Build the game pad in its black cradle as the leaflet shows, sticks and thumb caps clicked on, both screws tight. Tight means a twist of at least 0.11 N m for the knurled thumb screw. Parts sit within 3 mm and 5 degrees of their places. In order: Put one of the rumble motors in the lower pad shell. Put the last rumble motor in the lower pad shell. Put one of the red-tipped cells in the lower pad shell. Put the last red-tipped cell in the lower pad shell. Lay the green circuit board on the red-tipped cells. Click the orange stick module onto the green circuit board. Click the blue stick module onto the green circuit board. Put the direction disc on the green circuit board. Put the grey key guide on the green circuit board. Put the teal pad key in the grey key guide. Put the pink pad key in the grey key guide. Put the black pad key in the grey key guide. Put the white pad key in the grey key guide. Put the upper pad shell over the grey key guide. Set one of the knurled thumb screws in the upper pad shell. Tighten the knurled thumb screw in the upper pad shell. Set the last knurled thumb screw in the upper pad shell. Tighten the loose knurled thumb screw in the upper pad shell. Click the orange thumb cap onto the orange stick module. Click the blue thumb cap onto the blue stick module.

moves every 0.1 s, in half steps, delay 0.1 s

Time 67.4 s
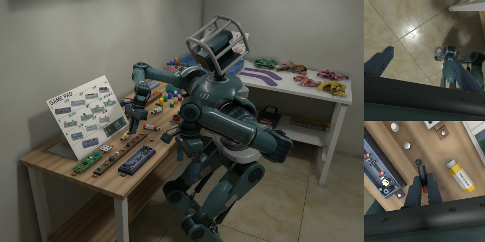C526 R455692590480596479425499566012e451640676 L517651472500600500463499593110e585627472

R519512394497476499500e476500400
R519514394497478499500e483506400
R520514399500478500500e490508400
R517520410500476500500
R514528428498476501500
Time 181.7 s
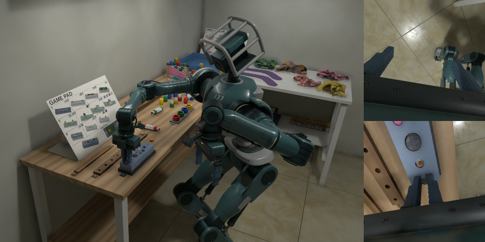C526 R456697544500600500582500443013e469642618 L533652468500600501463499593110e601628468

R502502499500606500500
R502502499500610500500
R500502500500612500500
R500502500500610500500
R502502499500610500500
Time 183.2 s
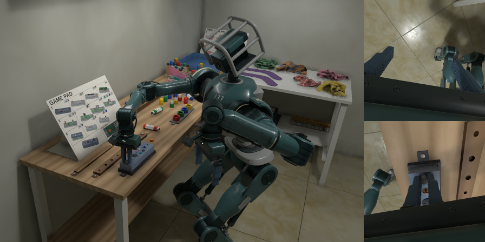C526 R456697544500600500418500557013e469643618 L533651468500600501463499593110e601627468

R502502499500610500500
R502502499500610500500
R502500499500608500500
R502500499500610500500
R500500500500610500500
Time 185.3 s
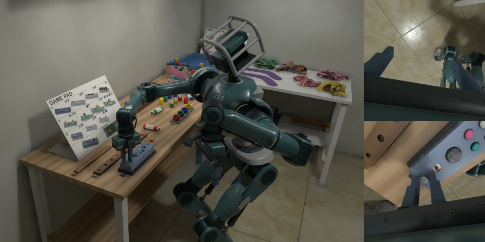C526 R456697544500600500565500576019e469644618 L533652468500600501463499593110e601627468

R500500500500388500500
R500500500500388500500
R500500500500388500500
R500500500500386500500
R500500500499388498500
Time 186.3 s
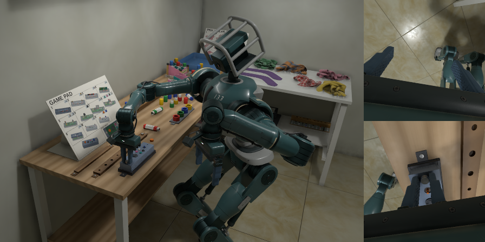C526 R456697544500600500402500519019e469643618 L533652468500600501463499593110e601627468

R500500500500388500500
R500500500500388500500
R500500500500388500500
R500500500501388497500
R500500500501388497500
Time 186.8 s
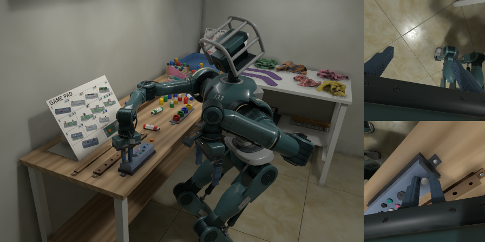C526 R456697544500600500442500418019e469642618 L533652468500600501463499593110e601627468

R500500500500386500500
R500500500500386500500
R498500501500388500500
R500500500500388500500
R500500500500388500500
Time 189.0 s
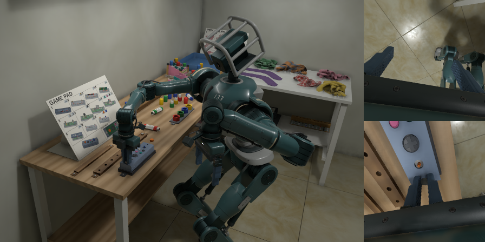C526 R456697544500600500577500436013e469642618 L533652468500600501463499593110e601627468

R500502500500608500500
R500500500500610500500
R500500500500610500500
R500500500500610500500
R500500500500610500500
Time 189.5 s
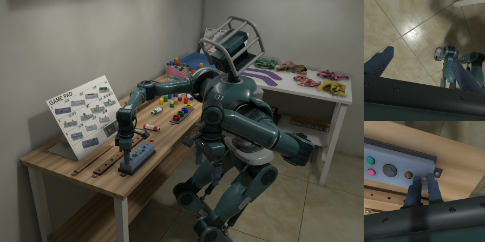C526 R456697544500600500486500401013e469642618 L533652468500600501463499593110e601627468

R500500500500610500500
R500500500501608502500
R500500500501610502500
R500500500500610500500e500506500
R500500500500608500500
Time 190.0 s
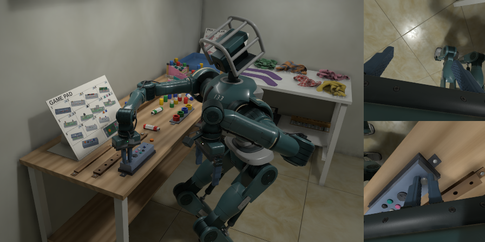C526 R456697544500600500409500460013e469643618 L533652468500600501463499593110e601628468

R500500500500610500500
R500500500500610500500
R501500502500610500500
R503500501500610500500
R502500499500610500500
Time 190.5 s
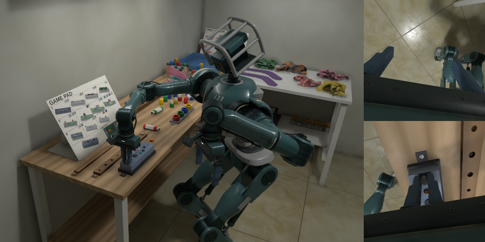C526 R456697544500600500418500557013e469643619 L533652468500600501463499593110e601628468

R502500499500608500500
R502500499500610500500
R502500499500610500500e501508497
R502500499500610500500
R502500499500608500500
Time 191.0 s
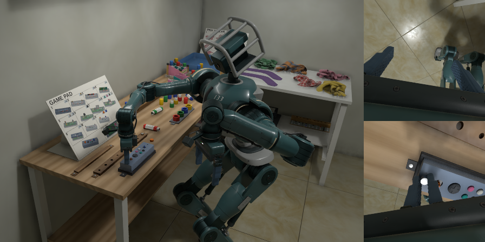C526 R456697544500600500505500600013e469644619 L533652468500600501463499593110e601628468

R502500499500608500500
R502500499500610500500
R502500499500610500500
R501500497500610500500
R501500497500602500510
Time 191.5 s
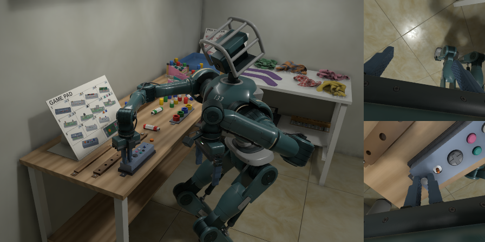C526 R456697544499600500592501540013e469645618 L533651468500600501463499593110e601628468

R502500499499564498506
R500500500500524500500
hold
hold
hold
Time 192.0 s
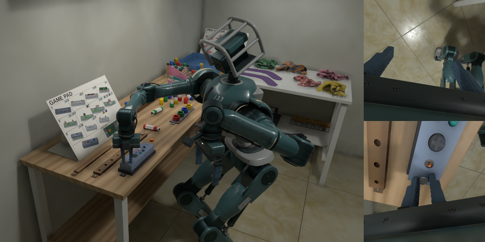C526 R456697544500600500599500512019e469645618 L533652468500600501463499593110e601628468

R500500500499456498500
R500500500499412498500
R500500500500394500500
R500500500500392500500
R500500500500392500500
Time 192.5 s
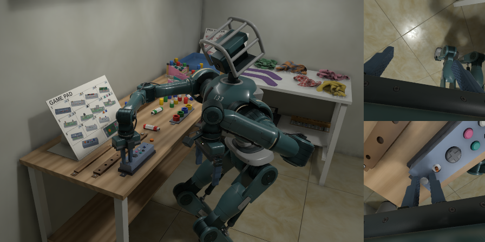C526 R456697544500600500567500574019e469645618 L533652468500600501463499593110e601628468

R500500500500392500500
R500500500500392500500
R500500500500392500500
R500500500500394500500
R500500500500392500500
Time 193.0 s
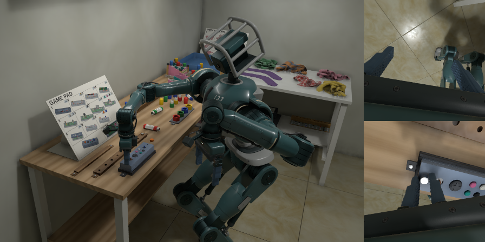C526 R456697544500600500474500597019e469644618 L533652468500600501463499593110e601628468

R500500500500392500500
R500500500500392500500
R500500500500392500500
R500500500500392500500
R500500500500394500500
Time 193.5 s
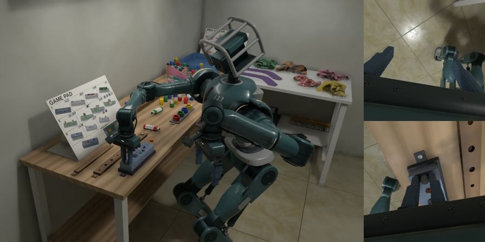C526 R456697544500600500405500530019e469643618 L533652468500600501463499593110e601628468

R500500500502394499500
R500500500502392499500
R500500500499392498500
R500500500499392498500
R500500500500392500500
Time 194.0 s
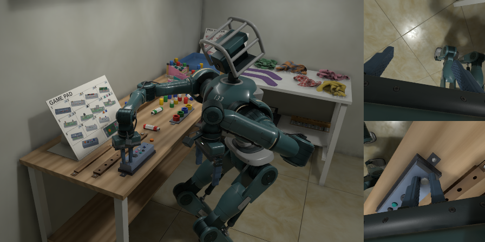C526 R456697544500600500423500436019e469643618 L533652468500600501463499593110e601628468

R500500500500392500500
R500500500500394500500
R500500500500394500500
R500500500500392500500
R500500500500392500500
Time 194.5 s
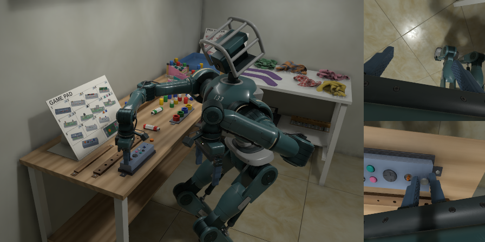C526 R456697544500600500512500401019e469643618 L533652468500600501463499593110e601628468

R500500500500392500500
R500500500500392500500
R500500500502400499500
R500500500502438499500
R500500500500476500500
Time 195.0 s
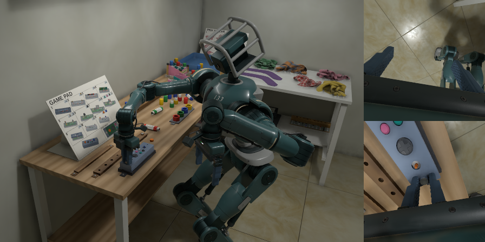C526 R456697544500600500584500445019e469642618 L533652468500600501463499593110e601628468

hold
R500500500500500500481
R500500500500502500500
hold
hold
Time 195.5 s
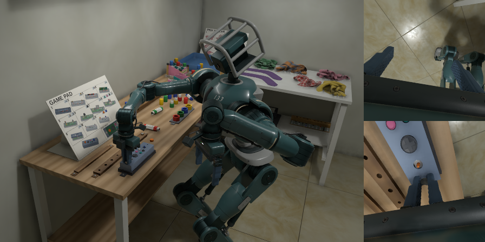C526 R456697544500600500584500446013e469642618 L533652468500600501463499593110e601628468

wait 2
R502500499500516500500
R502500499500538500500
R502500499500570500500
R500500500500596500500
R500500500500610500500
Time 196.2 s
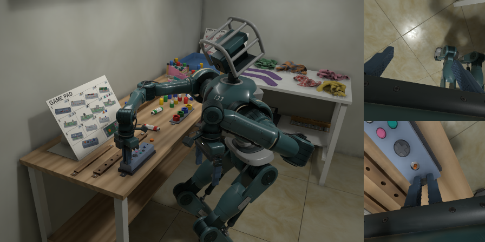C526 R456697544500600500558500418012e469642618 L533652468500600501463499593110e601628468

R500500500500612500500
R500500500500612500500
R500500500500614500500
R500500500500614500500
R500500500501612502500
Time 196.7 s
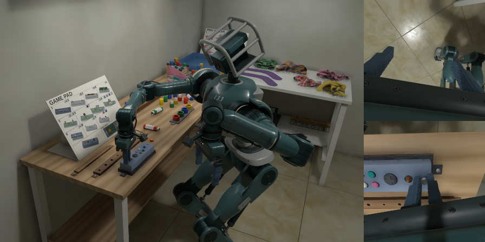C526 R456697544500600500449500414012e469643619 L533652468500600501463499593110e601628468

R500500500501612502500
R500500500500612500500
R500500500500614500500
R500500500500614500500
R500500500500612500500
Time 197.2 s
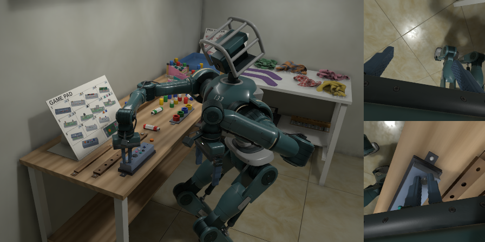C526 R456697544500600500400500490012e469643618 L533652468500600501463499593110e601628468

R500500500500612500500
R502500499501614502500e502506499
R502500499501614502500
R502500499500612500500
R500500500500614500500
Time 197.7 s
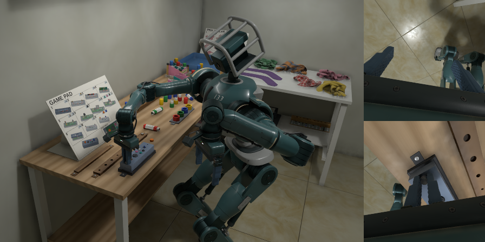C526 R456697544500600500441500581012e469644618 L533651468500600501463499593110e601628468

R502500499500614500500
R502500499500612500500
R502500499500612500500
R502500499500612500500
R502500499500612500500
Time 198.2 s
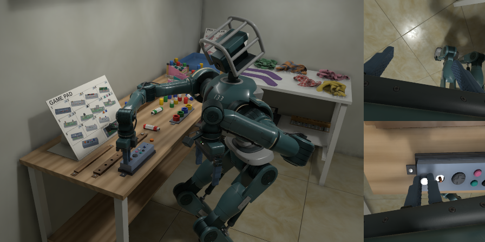C526 R456697544500600500541500591012e469644618 L533652468500600501463499593110e601628468

R502500499500612500500
R502500499500612500500e502512499
R502500499500606500510
R502500499500568500506
hold
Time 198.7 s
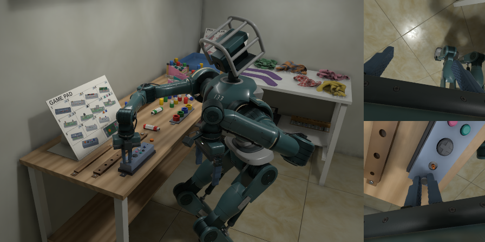C526 R456697544500600500599500513018e469646618 L533652468500600501463499593110e601627468

hold
R498500501499500498500
hold
R500500500500500500500
hold
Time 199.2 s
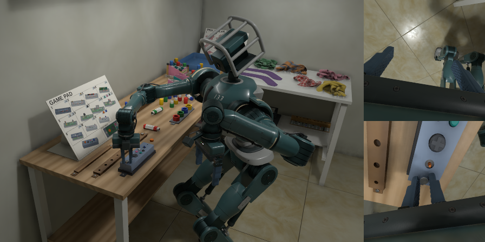C526 R456697544500600500599500512018e469646618 L533652468500600501463499593110e601627468

hold
R500500500500454500500
R500500500500408500500
R500500500500390500500
R498500501500388500500
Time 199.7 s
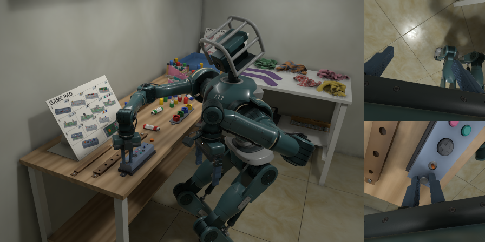C526 R456697544500600500585500552018e469645618 L533652468500600501463499593110e601627468

R500500500500388500500
R500500500500388500500
R500500500502388499500
R500500500502388499500
R500500500500388500500
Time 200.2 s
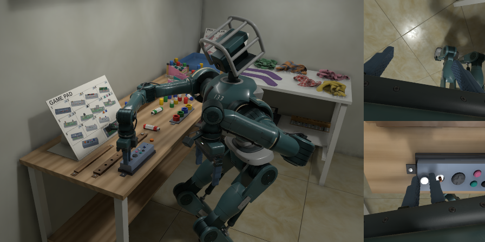C526 R456697544500600501487499599018e469644618 L533652468500600501463499593110e601627468

R500500500499388498500
R500500500499388498500
R500500500500388500500
R500500500500388500500
R500500500500388500500
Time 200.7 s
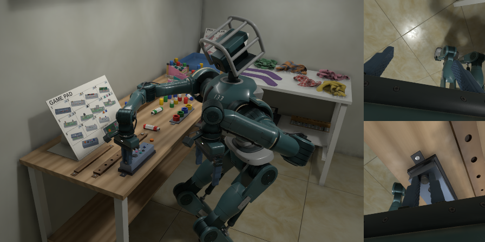C526 R456697544500600500408500540018e469644618 L533652468500600501463499593110e601627468

R500500500500388500500
R500500500500388500500
R500500500499388498500
R500500500499388498500
R498500501500390500500
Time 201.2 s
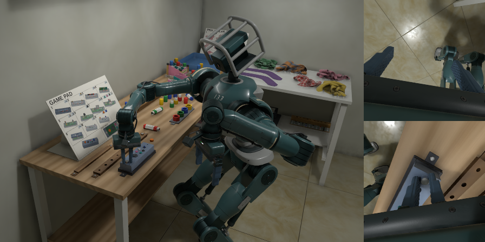C526 R456697544500600500419500441018e469643619 L533652468500600501463499593110e601627468

R500500500500388500500
R500500500500388500500
R500500500500388500500
R500500500502388499500
R500500500502388499500
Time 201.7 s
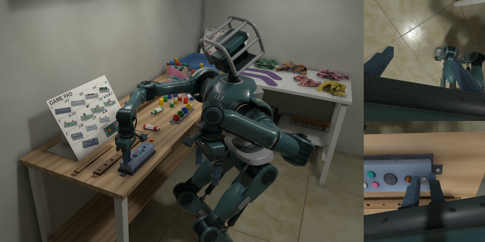C526 R456697544500600500500500400018e469642618 L533652468500600501463499593110e601627468

R500500500500388500500
R500500500500396500500
R500500500500434500500
hold
hold
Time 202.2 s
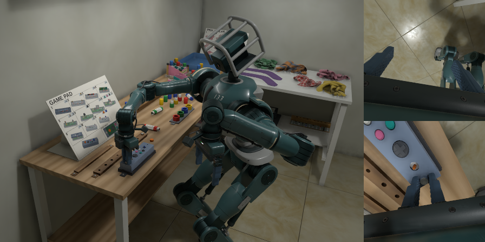C526 R456697544500600500573500431018e469642618 L533652468500600501463499593110e601627468

R500500500500500500481
hold
hold
hold
hold
hold
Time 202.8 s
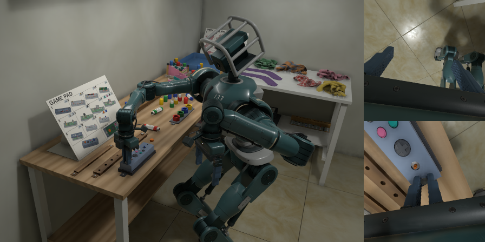C526 R456697544500600500573500431013e469642618 L533652468500600501463499593110e601627468

R502500499500516500500
R502500499500538500500
R502500499500566500500
R500500500500590500500
R500500500500602500500
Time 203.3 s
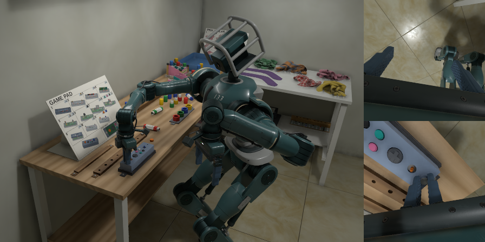C526 R456697544500600500535500406013e469642618 L533652468500600501463499593110e601627468

R500500500500604500500
R500500500500604500500
R500500500500604500500
R500500500500604500500
R500500500500604500500
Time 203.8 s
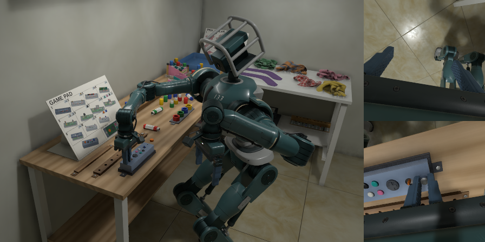C526 R456697544500600500442500418013e469643618 L533652468500600501463499593110e601627468

R500500500501606502500
R500500500501606502500
R500500500500604500500
R500500500500604500500
R500500500500604500500
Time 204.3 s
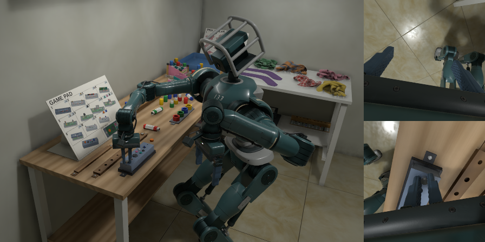C526 R456697544500600500400500502013e469643618 L533652468500600501463499593110e601627468

R502500499501604502500
R502500499501606502500
R502500499500606500500e501508497
R500500500500604500500
R500500500500604500500
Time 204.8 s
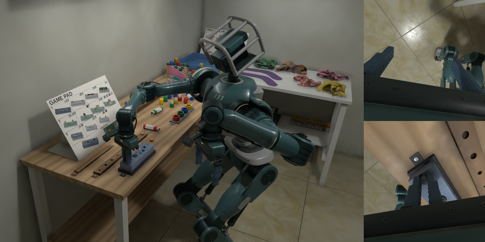C526 R456697544500600500453500588013e469644618 L533651468500600501463499593110e601627468

R502500499500604500500
R502500499500604500500
R502500499500606500500
R500500500500606500500
R500500500500606500500
